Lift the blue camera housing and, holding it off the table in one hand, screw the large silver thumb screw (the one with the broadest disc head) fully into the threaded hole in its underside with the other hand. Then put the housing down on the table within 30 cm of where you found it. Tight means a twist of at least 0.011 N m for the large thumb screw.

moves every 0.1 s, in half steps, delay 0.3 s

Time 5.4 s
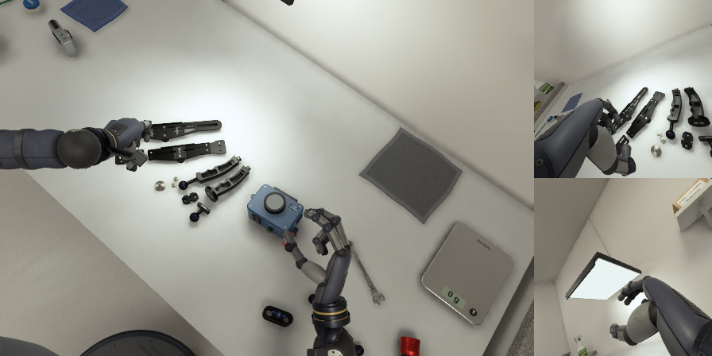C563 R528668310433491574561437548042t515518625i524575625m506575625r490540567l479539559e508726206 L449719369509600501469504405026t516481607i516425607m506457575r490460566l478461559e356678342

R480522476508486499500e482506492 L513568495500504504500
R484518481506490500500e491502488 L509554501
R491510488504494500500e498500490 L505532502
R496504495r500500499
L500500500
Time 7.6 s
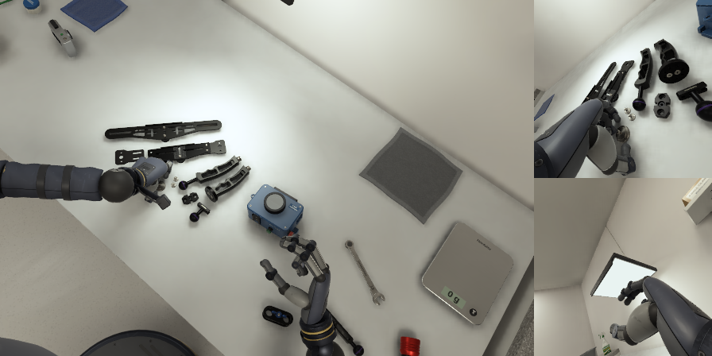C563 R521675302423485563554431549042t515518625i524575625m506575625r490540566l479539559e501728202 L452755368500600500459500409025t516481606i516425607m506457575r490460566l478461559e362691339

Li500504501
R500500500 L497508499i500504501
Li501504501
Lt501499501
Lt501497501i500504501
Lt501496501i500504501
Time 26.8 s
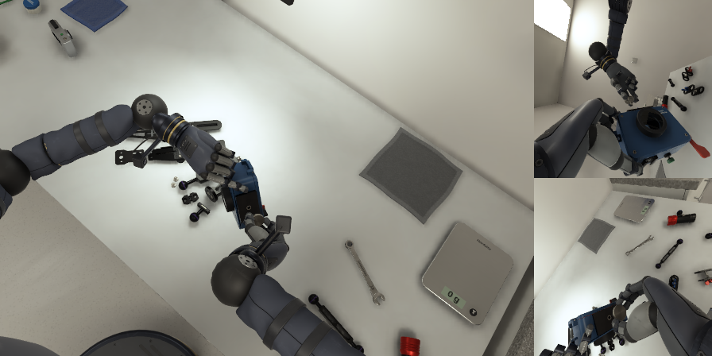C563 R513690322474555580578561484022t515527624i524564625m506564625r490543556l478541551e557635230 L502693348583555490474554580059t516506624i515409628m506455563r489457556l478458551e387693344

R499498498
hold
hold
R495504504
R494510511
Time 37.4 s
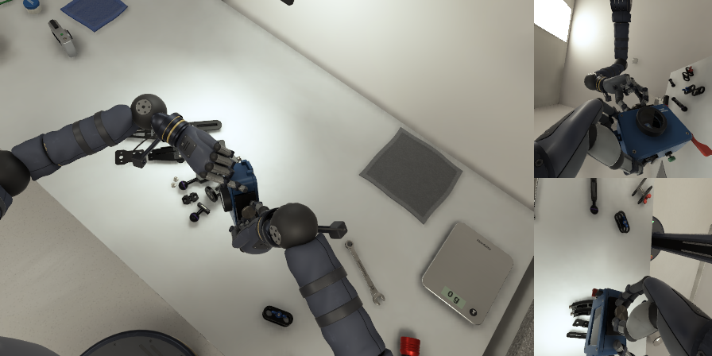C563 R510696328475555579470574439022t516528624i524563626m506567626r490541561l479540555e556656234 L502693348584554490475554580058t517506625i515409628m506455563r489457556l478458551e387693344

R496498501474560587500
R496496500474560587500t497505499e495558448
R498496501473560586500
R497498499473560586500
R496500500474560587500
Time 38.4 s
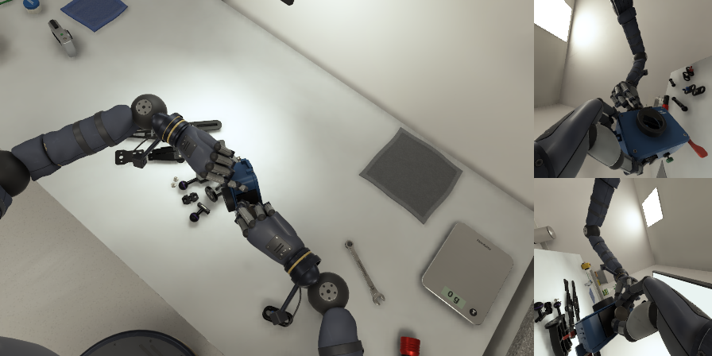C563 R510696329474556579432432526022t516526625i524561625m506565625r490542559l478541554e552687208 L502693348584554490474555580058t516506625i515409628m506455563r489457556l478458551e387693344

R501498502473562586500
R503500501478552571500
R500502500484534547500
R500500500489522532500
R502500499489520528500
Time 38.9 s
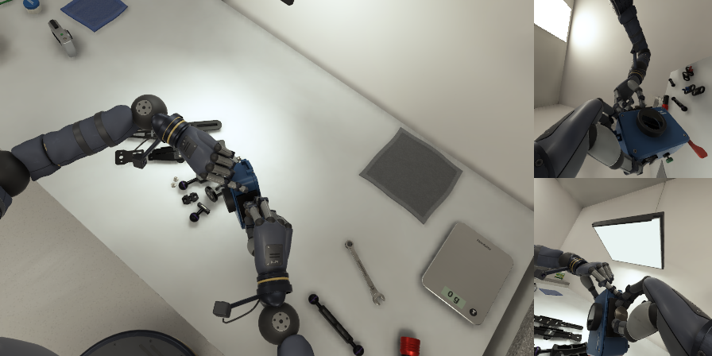C563 R510695329474554580522423560022t515526625i524561625m506565625r490542559l478541554e550691203 L502693347584554490474554580058t516505625i515409628m506455563r489457556l478458551e387693344

R500500500491520527500e502498521
R498500501491518527500e519462533
R498496501493514522500t501506499i500498500e532436537 Lt501458497i501524500
R502498499495508510500t501503499i500499500m500499500 Lt500471490i503533489
Rt500499501i500500501m500499501r500498507l501499506 Lt502464483i507544477
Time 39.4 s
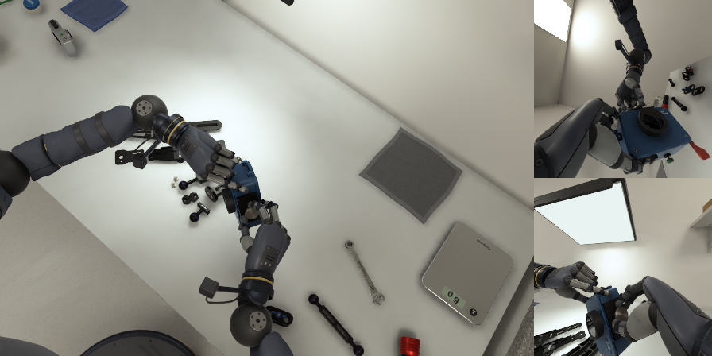C563 R510696329474555580561445557020t514527625i524559625m506565625r490542559l478541554e549692208 L502693347584554490474554580054t517501626i515409628m506455563r489457556l478458551e387693344

Rt500502501i500497501m500497501 Lt497506502i501510498m500501512r501503510l501503509
Rm500496501 Lt497508503
Rt500504500i500495500m500495500 Lt497506503l501502507
Rt500505500i500494500m500495500
R500500500t500505500m500495500 Lt499497501
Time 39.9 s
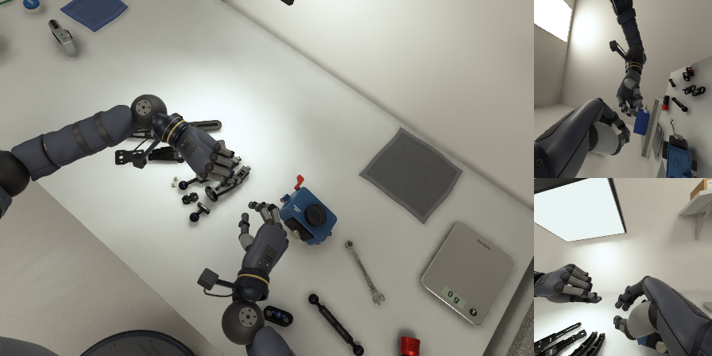C563 R510695329474555580570453555013t515532624i524558626m506562625r490540564l479539558e553684212 L502693347584554490475555580000t518453621i516445625m506456565r490458557l478459553e387693344

Rt500504500m500495500 Lt499496500i500502499
Rt500505500m500495500 Lt500496498i501506498m500500498r500500498l500500498
Rt500502500m500499500 Lt500496498i501505498m500500497r500500497
Rt500505498i499497498m500498498r500500499l500500499 Lt500497499i500501500r500500498
Rt500505498m500497498r500500497l500500497 Lt500495499i500501500m500500499
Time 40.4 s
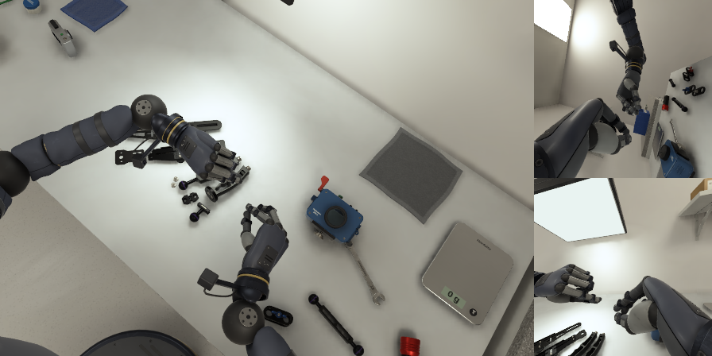C563 R510695329474555580569453555000t515539624i524551626m506554626r490540566l479539560e553684212 L502693347584554490475555580000t515460625i517448626m506456574r490460566l479461560e387693344

Rt501506498
Rt501504499i500498500m500498500r500500497 Lt500494498i501504498m500500499
Rr500501498l500501498 Li501505498m500500498r499499499l500499499
Rr500501498 Lr499499498l500499498
Rt500503499 Lm500500498
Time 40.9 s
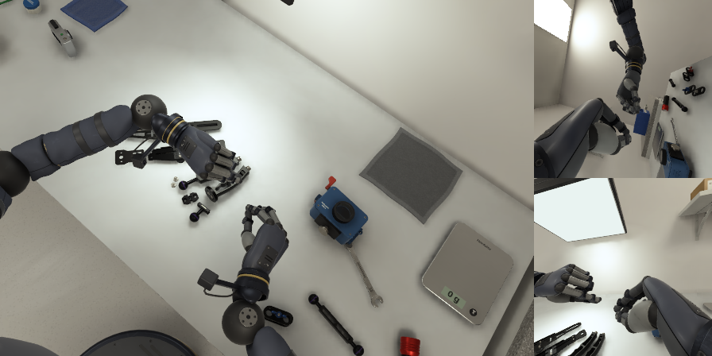C563 R510695329474555580569453555000t515542624i524550625m506551624r490540563l479539557e553684212 L502693347584554490475555580000t515460625i517448626m506456572r491460563l479461558e387693344

Ri499498499r500501499
Lr500500499l501500499
Lm500500499
hold
Lt500496499i501504499
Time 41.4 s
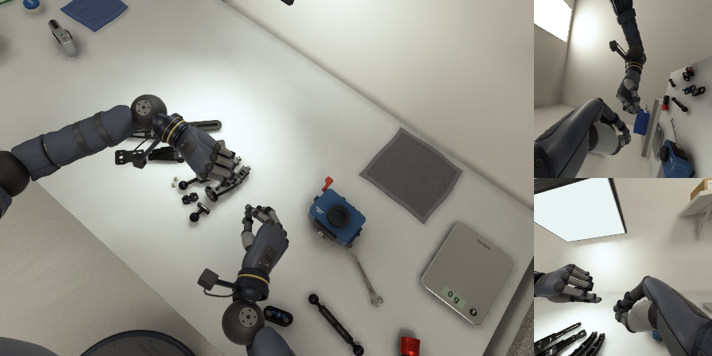C563 R510695329474555580569453555000t515541624i524550625m506551625r490541561l478540555e553684212 L502693347584554490475555580000t515459624i517448626m506456569r490459561l478460556e387693344

hold
Lt500497499
R510498487507496497500t501501500i501506502m500502500r500500501 Lt500503500i500498500m500500501
R526494468516488492500t501491501i502512502m500512501r500500502l501499502 Lt499522502i497479503m500500503r500500502l500500502
R536492454523482487500t501482501i502521501m500520501l501498503 Lt500533501i497463501m500500505r500499503l501502503
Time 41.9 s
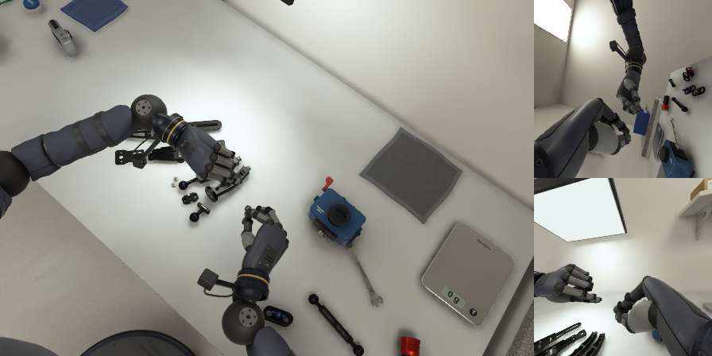C563 R510695329474555580569453555000t514540624i523548625m506551625r490541561l478540555e553684212 L502693347584554490475555580000t515459624i517448626m506456568r490459561l479460555e387693344

R539490451525480486500t500481500i501520500m500517500r500500502 Lt500537499i498464499m500500505r500499504
R539490451526480485500i499515499m500513500r500500502l500500502e482518408 Lt500525498i499476497m500500502r500500502l500501503
R538492453525482486500i499509498r500500502e469530415 Li500489498m500500501r500500502
R530496461521484488500m500503500r500500502l500500501e466534436 L501502502499498503500m500500501r500501501
R525498471515488490500 L502502499497498503500t500501500r500501501
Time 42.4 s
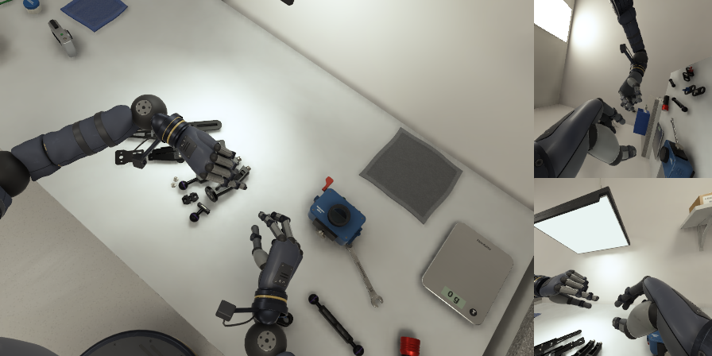C563 R517693321469545584559440554025t515526625i525565627m506567626r490541563l479539558e554684196 L502693347584554490475555580036t515488626i515416628m506456573r490459564l479461558e387693344

R521498477513490490500r500499501 L504504499497498503500i500500499
R522496479513492490500r500499501 L504504500495498504500t500499500i500501499
R519496478513490490500 L504504500496496506500
R517494476513488490500 L504504500498496505500
R518494474513488490500 L504504499498498505500
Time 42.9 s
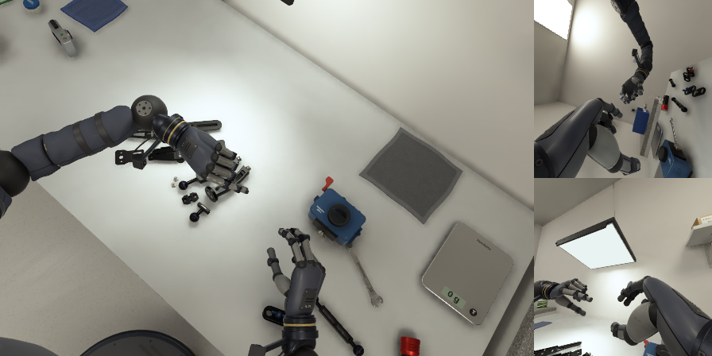C563 R525692311462534586544425549038t515521624i524574625m506573625r490541565l479539559e547690181 L502694347583555490473555579055t515501624i515406626m506456574r490460566l478461560e387693344

R527492464524484480500 L511512500490492513500
R541488450539474461500 L520520501481486522500
R543488440547468445500 L528528500476482531500
R536490443552468430500 L534532500471478535500
R525490454558470417500 L537536503468472538500e523474515
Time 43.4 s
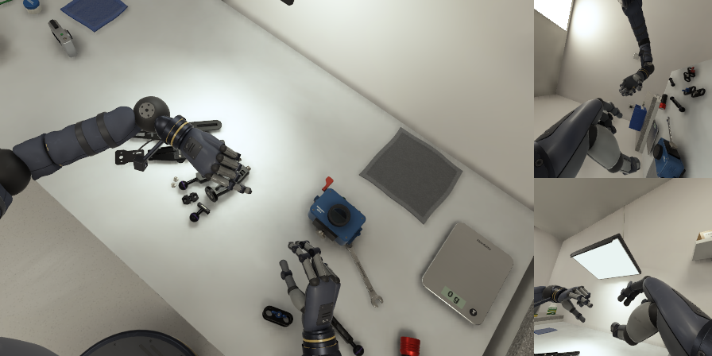C563 R530690304457526586530414541038t515520624i524574625m506573625r490540566l479539559e551680178 L504696347579560490466557575053t515500624i515407625m506456574r490460566l478461560e387692344

R513488467561472408500 L540534504464466540500e526468518
R508490476560476406500 L543530505461462537500e530468516
R505490479560478406500 L546526503459458533500
R505488481560478406500 L549520505459454531500
R504488483557476405500 L552516506454450526500
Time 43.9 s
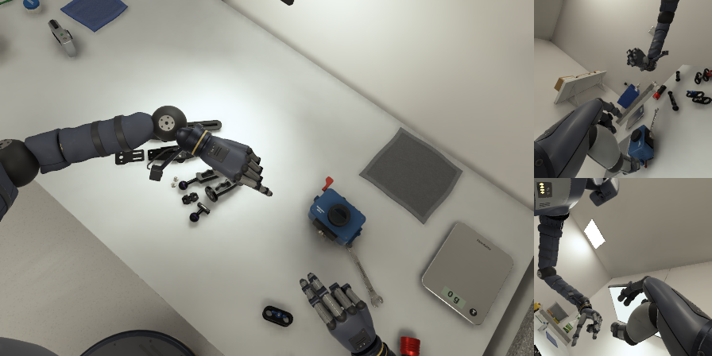C563 R538687290447518583460408494038t515520624i524574625m506573625r490540566l479539559e555675183 L512705348558580486433557546053t515500624i515407625m506456575r490460566l478461560e393686348

R501490487552476407500 L552512508455448522500
R500492489542478415500 L549506509459452516500e541452512
R499492492536480422500 L544500509463456510500e535458508
R498494494532480423500 L543498507464456506500e534480500
R497494497532480421500 L543496507463454504500e535506491
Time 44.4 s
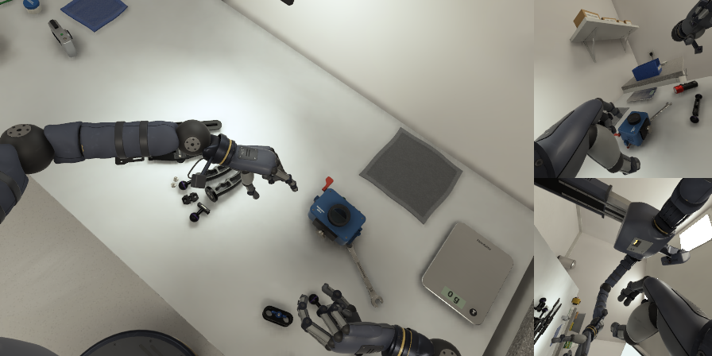C563 R540685285447521582415484449038t515520624i524574625m506573625r490540566l479539559e558669188 L525711349544586474410543491053t515500624i515407625m506456575r490460566l478461560e404677351

R497492499530480417500 L544492509462452502500e534526482
R496492500532480412500 L547488512460450496500
R494494500533480408500 L551490510461450494500
R493494498533480403500 L555508504467454492500
R496494500533480408500 L557528497474462493500
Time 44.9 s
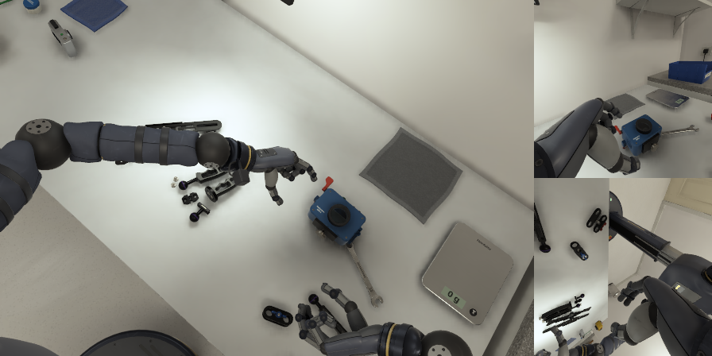C563 R539683284451534581443558442038t515520624i524574625m506573625r490540566l479539559e559660184 L537710350552578465422527444053t515500624i515407625m506456575r490460566l478461560e413674350

R497496499527482421500e493482471 L546544491486480497500
R497498499520486436500 L532546488496492500500
R496498500516490453500 L522540489
R496498501512494465500 L514528492
R498498501506496483500 L507516497
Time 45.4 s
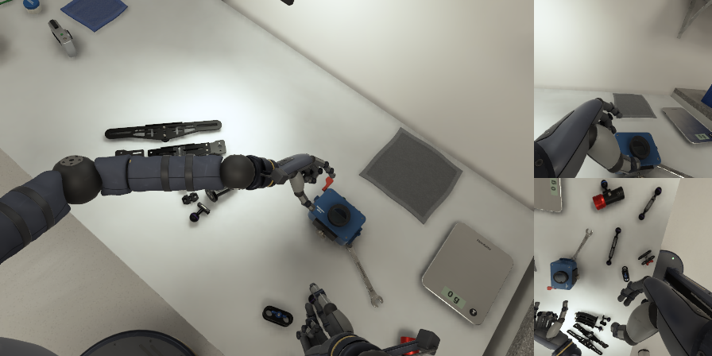C563 R539682284469543585519590461038t515520624i524574625m506573625r490540566l479539559e557654176 L552713350568565466447511416053t515500624i515407625m506456575r490460566l478461560e426688339

hold
R502500499500500500500
R500500500
hold
L502500499
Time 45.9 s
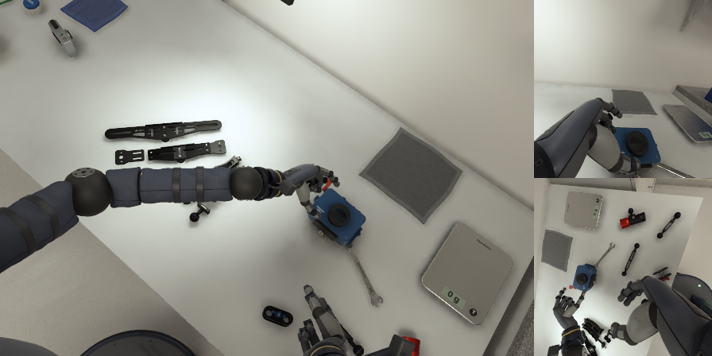C563 R538682284475542587544585471038t515520624i524574625m506573625r490540566l479539559e557654174 L556720349568565467448511415053t515500624i515407625m506456575r490460566l478461560e430690335

L509508495
L520518490
L528530485
L532536483
L528536485
R500500500 L520530490
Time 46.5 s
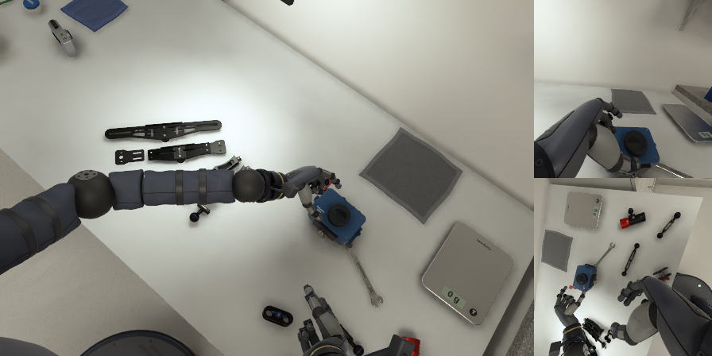C563 R538682284475542587544585471038t515520624i524574625m506573625r490540566l479539559e557654174 L558722348568565467448511415053t515500624i515407625m506456575r490460566l478461560e432691333

L510522494
L507518495
L506514498
L506510498
hold
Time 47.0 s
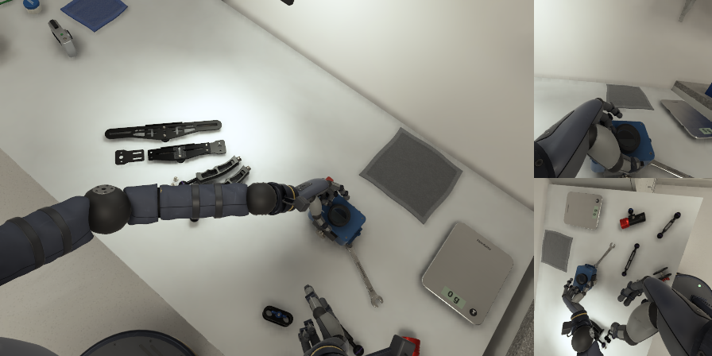C563 R538682284475542587544585471038t515520624i524574625m506573625r490540566l479539559e557654174 L564730345568565467448511415053t515500624i515407625m506456575r490460566l478461560e440692326

hold
L500500500
Lt500494500i500507500
hold
Lt500494500i500507500
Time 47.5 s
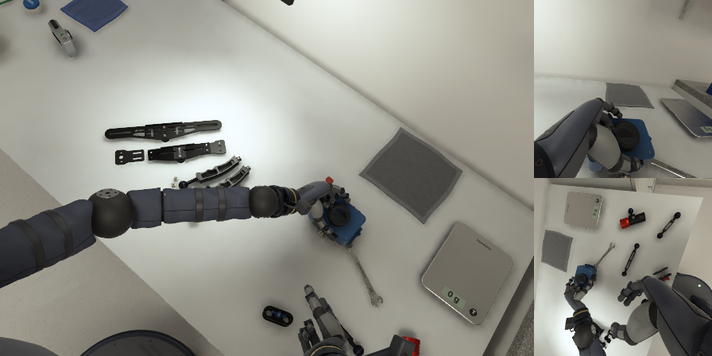C563 R538682284475542587544585471038t515520624i524574625m506573625r490540566l479539559e557654174 L565732344568565467448511415053t515500624i515407625m506456575r490460566l478461560e441692325

Lt500494500i500507500
Lt500494500i500506500
Lt500495500i500506500
Lt500495500i500505500
Li500500501
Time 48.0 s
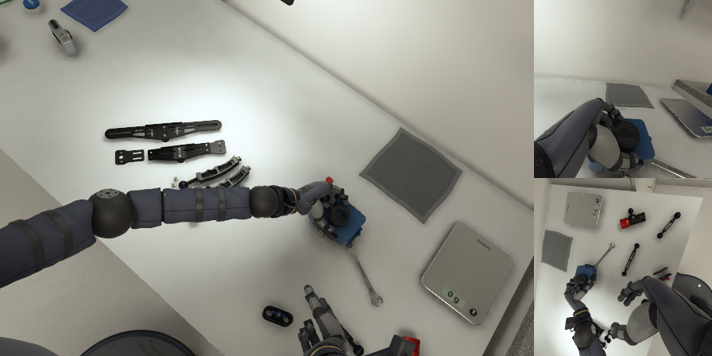C563 R538682284475542587544585471038t515520624i524574625m506573625r490540566l479539559e557654174 L565732344568565467448511415040t515492624i515417625m506456575r490460566l478461560e442692325

Lt500496500
Lt501499500i501503500
Lt502486499i502517498m500500498r500500498l501499498
Lt502473495i503529494m500500497r500500497
Lt503466491i504534490m500500497l501500497
Lt503466491m500500497r500500497l500500497
Lt503464490i503535489m500500497r500500497
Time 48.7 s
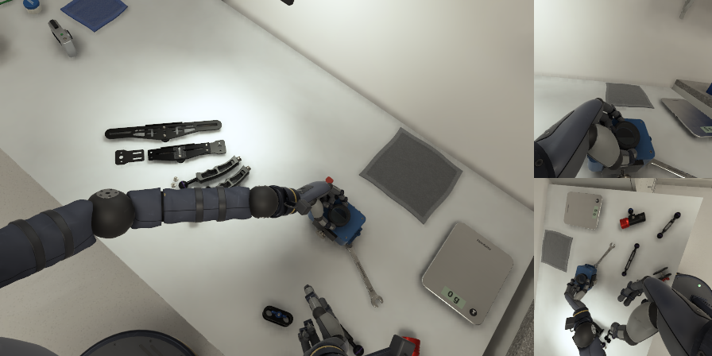C563 R538682284475542587544585471038t515520624i524574625m506573625r490540566l479539559e556654174 L565732344568565467448511415032t515486624i516421626m506456574r490460565l479461559e442692325

Lm500500497l500500498
Lt504464490i503534490m500500497r500500497l501499498
L498498501
L498490501t504465490m500500497r500499497l500499498
L500478500e496490512
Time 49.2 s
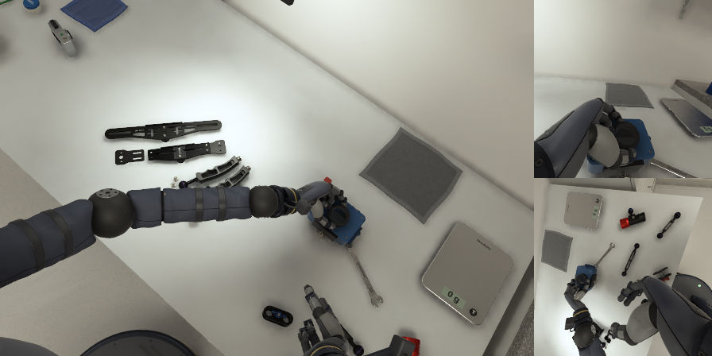C563 R538682284475542587544585471038t515520624i524574625m506573625r490540566l479539559e556654174 L565732344568565467448511415031t514485624i513423625m506456569r490460561l479460555e442692325

L502462499t503464490m500500497r500499498l500500498
L498446501
L490434502497496499500
L478434509494492500500t505464490m500499498r499499499l500499499
L461450515490482502500
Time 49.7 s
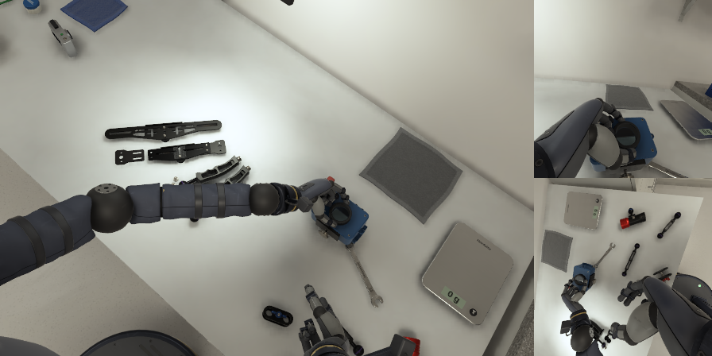C563 R538682284475542587544585471038t515520624i524574625m506573625r490540566l479539559e556654174 L565728344568565467449511415031t514485624i516422625m506456565r490459557l479459552e441690327

L444464522486474501500
L437476525482470503500r500498499e451522517
R496500501 L435476525482470503500e455516517
R493500509501500497500 L437478525482470503500e460516513
R489502521502498495500 L436480523482470503500e463514510
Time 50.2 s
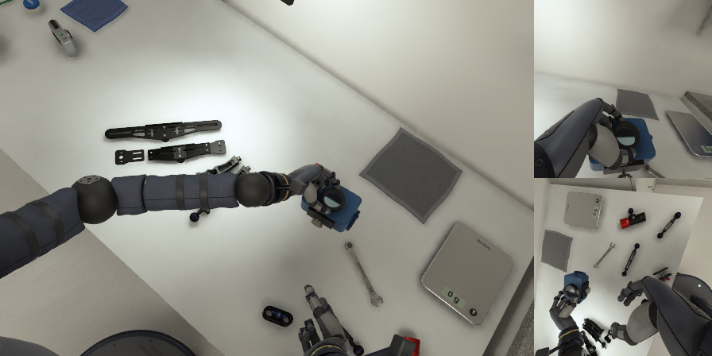C563 R538682284475542587544585471038t515520624i524574625m506573625r490540566l479539559e556654174 L554714349573563473465501406031t514485624i516422625m506455563r490458556l478458551e430693333

R481504540503496490500 L437480525483470505500e467510509
R474506553504494488500 L435480525483470505500e469508508
R465508565503494486500 L437480525482470503500t507464490e473506508
R465508570504494483500 L437480525482470503500e475504508
R464506572504492483500 L437480525482470503500e477502507
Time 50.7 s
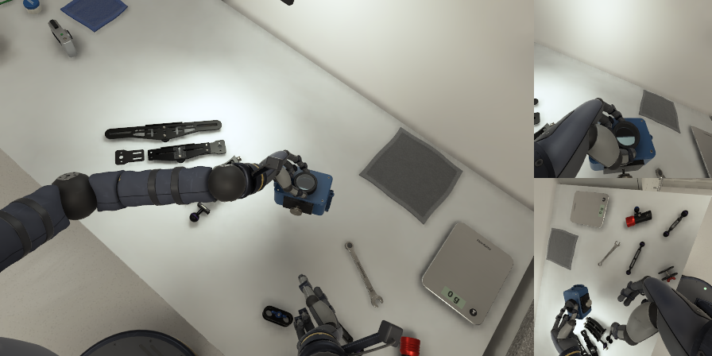C563 R535683290475542587549583474038t515520624i524574625m506573625r490540566l479539559e558656180 L539710355577562483490486402031t514485624i516422625m506455562r490457556l478458551e422696335

R466508571505492485500 L437478525482470503500e481498507
R465512570505494485500 L437478525481470505500e484498508
R467516571504494488500 L440480523483470505500e486496508
R469518570503496490500 L448482520484474504500
R474522570502498493500 L455484517486478503500
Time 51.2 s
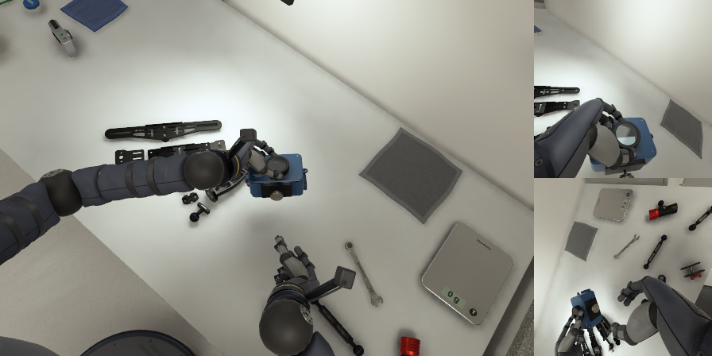C563 R526685309475542587562576481038t515520624i524574625m506573625r490540566l479539559e561661204 L522704363578562495518470406031t515485624i516422625m506455562r490457556l478458551e414698337

R476528570 L466488511488484502500
R479530566502498499500 L473490508492486501500
R481528561 L480492508494490500500
R484526553 L485492506496494501500
R487520544 L492494501498496501500
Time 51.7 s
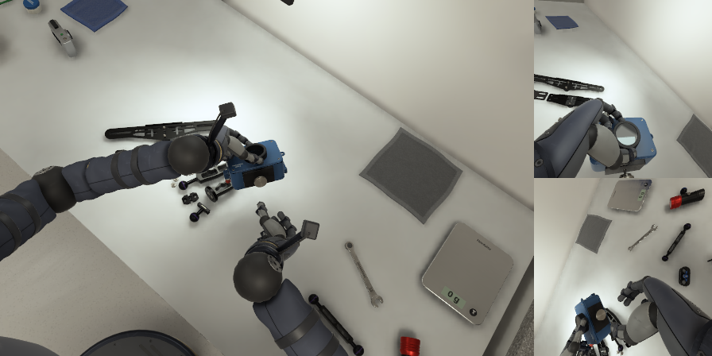C563 R519692329475543587567572484038t515520624i524574625m506573625r490540566l479539559e557666225 L510701368577564503537459416031t515485624i516422625m506455562r490457556l478458551e411697338

R490516534
R492514524
R493510516
R497504508
hold
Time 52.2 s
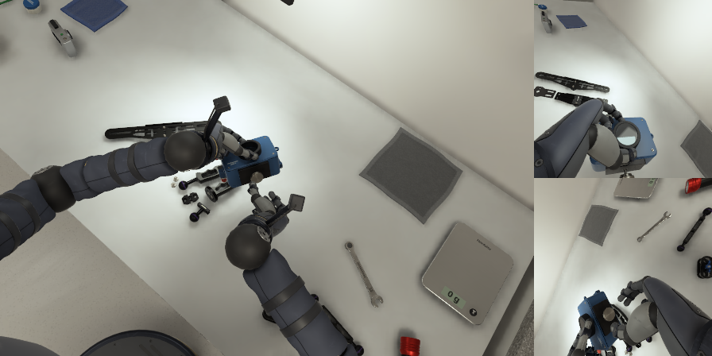C563 R515698341475542587567572485038t515520624i524574625m506573625r490540566l479539559e552670237 L507700369576564505541458419031t515485624i516422625m506455562r490457556l478458551e411697339

R499498498
hold
hold
hold
hold
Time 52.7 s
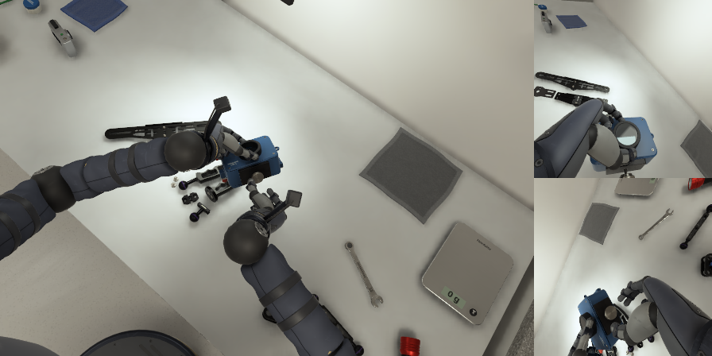C563 R515699343475542587567572485038t515520624i524574625m506573625r490540566l479539559e551670239 L507700369576564505541458419031t515485624i516422625m506455562r490457556l478458551e411697339

L497496499
hold
hold
R498504507
R498508518501500502500
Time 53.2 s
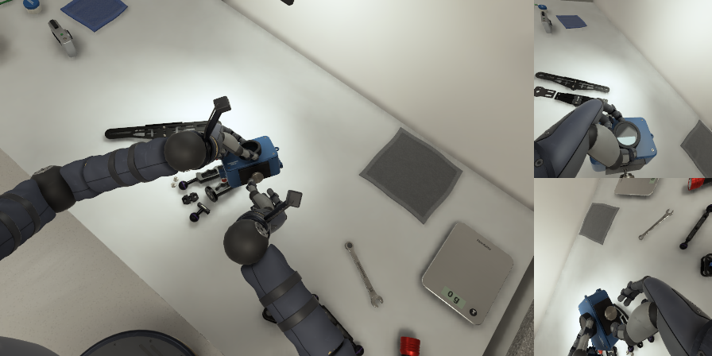C563 R515699343475542587567572485038t515520624i524574625m506573625r490540566l479539559e551670239 L507700369576564505541458419031t515485624i516422625m506455562r490457556l478458551e411697339

R499512524501498504500
R499514524
R495512521503500501500
R496508517
R494504513
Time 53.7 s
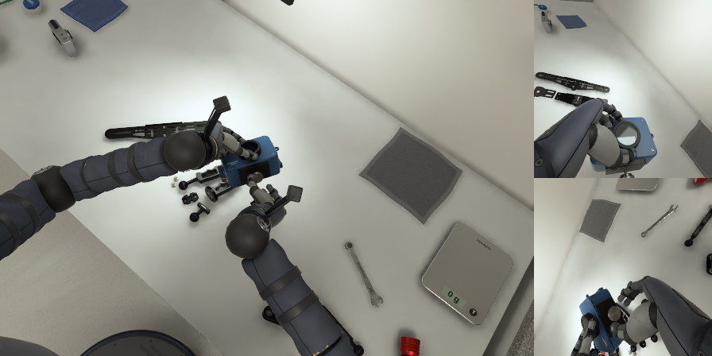C563 R515701347474541587566574485038t515520624i524574625m506573625r490540566l479539559e549671241 L507700369576564505541458419031t515485624i516422625m506455562r490457556l478458551e411697339

R495502510t500504500i500497500m500496500
R498502505t500505500i500496500m500495500
Rt500505500m500495500
Rt500504500i500496500m500495500
Rt500504500i500496500m500495500
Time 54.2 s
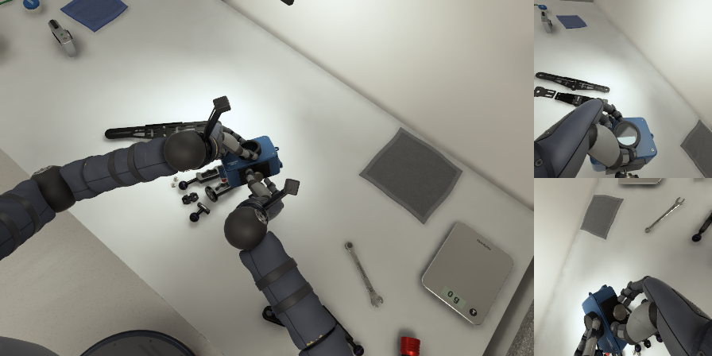C563 R514703351474540588566574486035t515522624i524572625m506571625r490540566l479539559e547673244 L507700369576564505541458419031t515485624i516422625m506455562r490457556l478458551e411697339

Rt500504500i500496500m500495500
Rt500499500i500496501m500500499
Ri500496500m500500499 Lt506464489
Ri500498500
Rt501507498m500496499r500500499
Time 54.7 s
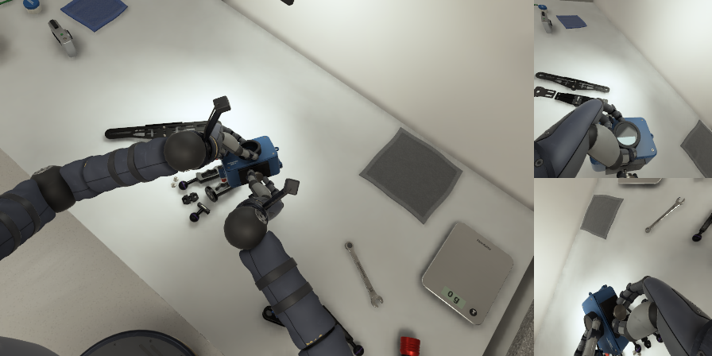C563 R514703351474540588566574486025t515526625i524566625m506566626r490540566l479539559e547673244 L507700369576564505541458419031t515485624i516422625m506455562r490457556l478458551e411697339

R499498498498502507500t501508499r500500497l500501498
R499500498488518541500l501500497
R499500498477536578500t500505499r500500497
R499500498471544595500r500501498l500501498
R499500498469544598500i499498499r500501498
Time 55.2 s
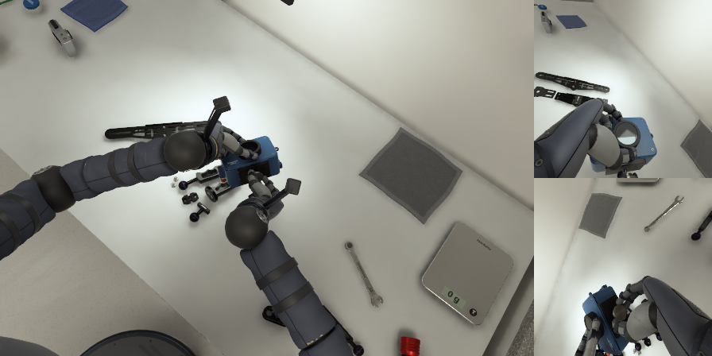C563 R514703351473540588562577484024t515527624i524565626m506565625r490540564l478539558e547673244 L507700369576564505541458419031t516484624i516422626m506455562r490457556l478458551e411697339

R499500498471544597500t500506499l500501499 L499496498497500499500
R497498499471544597500t500507499r500501498l500500499
R497500499471544597500m500497499l500500498
R497500499472544599500 L499498498500500500500
R497500499472544599500r500500499
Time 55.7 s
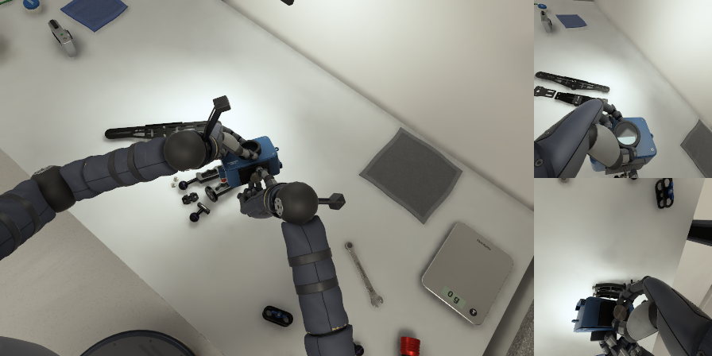C563 R514703351474540588471583453024t515527624i523565625m506565625r490541561l478540555e543678246 L507700369576564505541457420031t516484624i516422626m506455562r490457556l478458551e411697339

R499498498471544597500
R499498498471544597500
R498500501471544597500
R497500499471546597500
R497498499471546597500 L498496501
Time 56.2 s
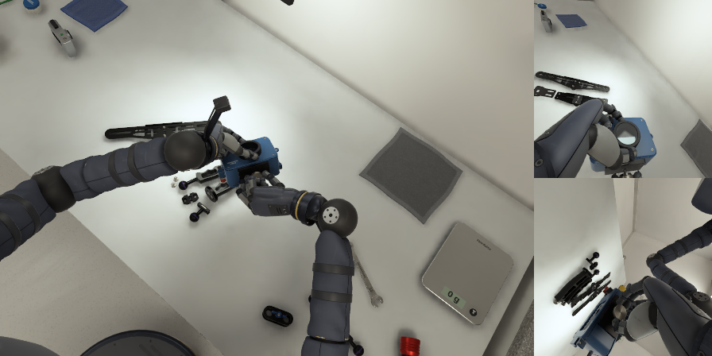C563 R514702351473541587406510467024t515527625i523565625m506565625r490541559l478540554e538690244 L507700369576564505541457420031t516484624i516422626m506455562r490457556l478458551e411697339

R497498499473546596500
R497498499473546596500
R497500499471546597500
R497498499471544597500
R497498499474544592500
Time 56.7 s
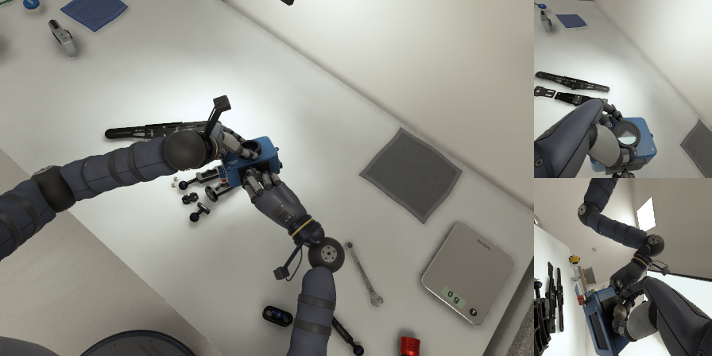C563 R514702351473541587433427514024t515527625i523565625m506566625r490541559l478540554e528707234 L507700369576564505541457420031t516484624i516421626m506455562r490457556l478458551e411697339

R497496499474542587500
R497494499474542587500
R497496499475542589500e546472491
R499498498474544592500 L499498498
R499502498470544593500
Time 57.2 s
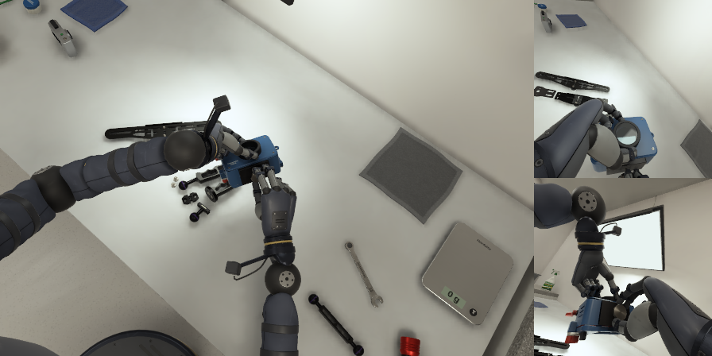C563 R514702352473541587522414547024t515527625i524566625m506566625r490541559l478540554e521717221 L507700369576564505541457420031t517484624i516421626m506455562r490457556l478458551e411697339

R496502500476532570500
R497502499489516532500m500495499
hold
hold
Rt500505499
